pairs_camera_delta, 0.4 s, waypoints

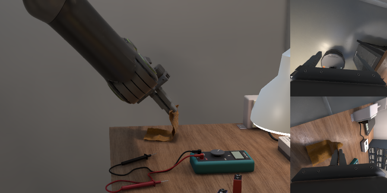R 73 37 1346, 65 75 10, 74 -59 -34, 4. L -506 -100 1366, 0 97 24, 98 -5 21, 110. Camera 1190, 0 -97 -24

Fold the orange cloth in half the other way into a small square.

R: position x=-37 y=+19 z=+15 rotation rx=-3.3 ry=+3.2 rz=-12.2 grip=+2 | L: position x=+0 y=+0 z=+0 rotation rx=+0.1 ry=+0.0 rz=+0.0
